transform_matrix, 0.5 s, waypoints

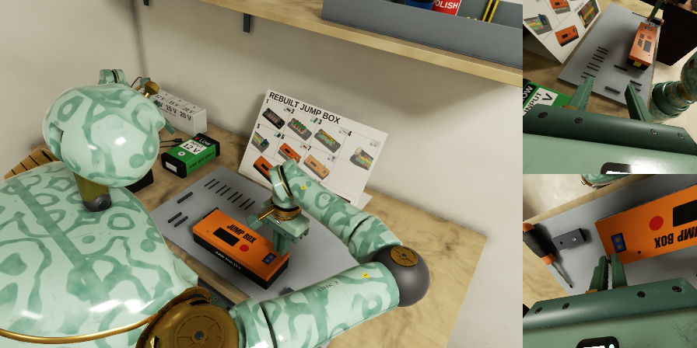R 440 -79 110, -1 -1 -100, -2 100 -1, 8. L 454 401 201, 25 -77 -58, -95 -30 0, 54. Base. Camera -56 -440 804, 59 52 -61, 69 -72 5
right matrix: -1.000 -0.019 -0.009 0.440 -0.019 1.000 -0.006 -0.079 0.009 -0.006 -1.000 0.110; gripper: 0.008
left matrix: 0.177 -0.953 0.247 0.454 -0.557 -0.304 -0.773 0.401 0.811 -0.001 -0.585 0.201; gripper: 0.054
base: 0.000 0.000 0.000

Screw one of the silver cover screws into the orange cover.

right matrix: -0.945 -0.328 -0.004 0.454 -0.328 0.945 0.000 -0.023 0.004 0.002 -1.000 0.103; gripper: 0.000
left matrix: 0.176 -0.953 0.247 0.454 -0.556 -0.303 -0.774 0.401 0.812 -0.001 -0.584 0.201
